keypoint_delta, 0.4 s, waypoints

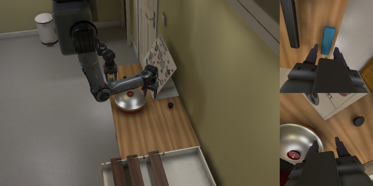R 56 1327 1337, -1 100 0, 94 1 -33, 58. L -222 1379 1564, 0 100 0, -98 0 -20, 53. Base. Camera 1428, -1 70 72, 100 1 0

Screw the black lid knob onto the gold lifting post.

R589520490505500441499500559 L500500500 B500500500
